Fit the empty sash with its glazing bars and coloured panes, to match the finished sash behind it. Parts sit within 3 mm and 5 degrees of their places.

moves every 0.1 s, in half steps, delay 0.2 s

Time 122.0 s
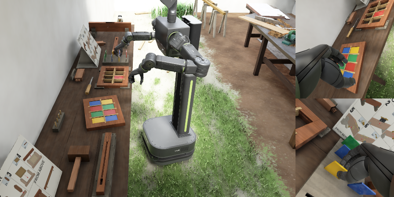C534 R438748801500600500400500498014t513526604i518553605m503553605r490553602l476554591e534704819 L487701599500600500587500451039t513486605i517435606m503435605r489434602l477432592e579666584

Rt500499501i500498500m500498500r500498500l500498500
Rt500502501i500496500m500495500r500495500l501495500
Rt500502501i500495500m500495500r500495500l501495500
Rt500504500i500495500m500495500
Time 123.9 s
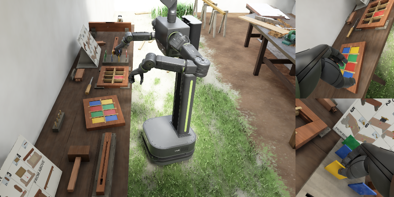C534 R438748801500600500400500498000t513533605i517546605m503546605r489545602l477542592e534704819 L487701599500600500587500451039t513486605i517435606m503435605r489434602l477432592e579666584

R501446443503502478500e435454533
R502466403504502467500e393422547
R503486386505504465500e369394550
R506496389505504465500e355374540
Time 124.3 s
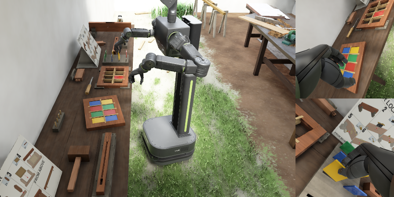C534 R438738797507600501400507498000t513533605i517546605m503545605r489544602l477542592e530700822 L487701599500600500587500451039t513486605i517435606m503435605r489434602l477432592e579666584

R509500403507504468500e361388517
R509500417505504471500
R508500426504504473500e408488475
R505498429503504476500e417496470
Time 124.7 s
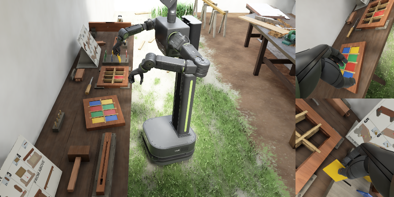C534 R439737779525597504403525500000t513533605i517546605m503545605r489544602l477542592e509684828 L487701599500600500587500451039t513486605i517435606m503435605r489434602l477432592e579666584

R505498429502502479500e414480469
R503498432502502480500e410458468
R503502432503502478500e406448463
R503506430503502476500t499509497i500494498e403446453
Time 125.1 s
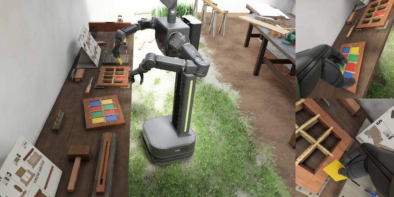C534 R441737767538592505407538502000t513533605i517546605m503545605r489544602l477542592e495681824 L487701599500600500587500451039t513486605i517435606m503435605r489434602l477432592e579666584

R503512430504504473500e407456446
R502524449504502480500e425468449
R501534470e450480463
R501530491
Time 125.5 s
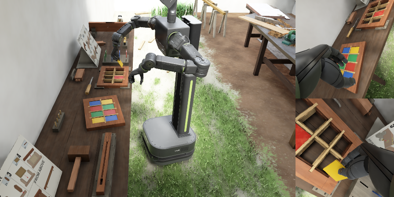C534 R441739756550587506413549504000t512533605i517546606m503545605r489544602l477542592e480674818 L487701599500600500587500451039t513486605i517435606m503435605r489434602l477432592e579666584

hold
R503506501500500500500
hold
hold
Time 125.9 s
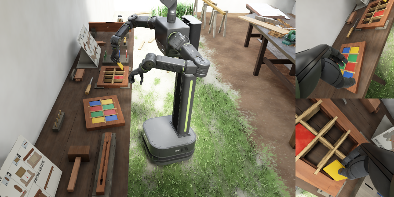C534 R441743754553585507415552505000t512533605i517546606m503545605r489544602l477542592e474672814 L487701599500600500587500451039t513486605i517435606m503435605r489434602l477432592e579666584

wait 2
R503506501497502499500
R505512503
R505516503e497500497
R504516501e495494497
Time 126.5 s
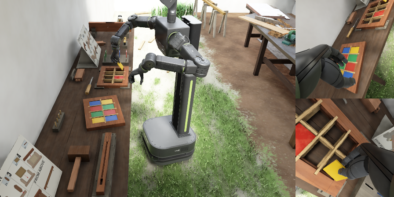C534 R441743754553585507415553505000t512533605i517546606m503545605r489544602l477542592e474672813 L487701599500600500587500451039t513486605i517435606m503435605r489434602l477432592e579666584

R503512497
R504508494497500499500
R506504498491494499500
R506504504483486499500
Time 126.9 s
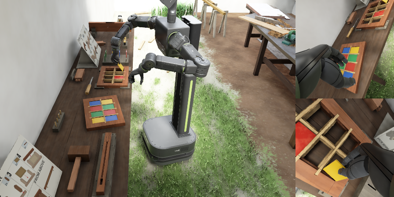C534 R442746754553584506415553505000t512533605i517546606m503545605r489544602l477542592e474671813 L487701599500600500587500451039t513486605i517435606m503435605r489434602l477432592e579666584

R507504508477482499500
R508504512475482500500
R509502510481486500500
R509502508
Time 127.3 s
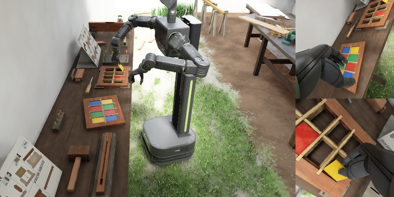C534 R443747754554584503416554497000t512533605i517546606m503545605r489544602l477542592e475671815 L487701599500600500587500451039t513486605i517435606m503435605r489434602l477432592e579666584

R508502504
R505504503t500507498i500495498m500498499r501500500
Rt500502499i500498499m500499499r501500500
R503502501t500499500i500501500m500501500r500501500
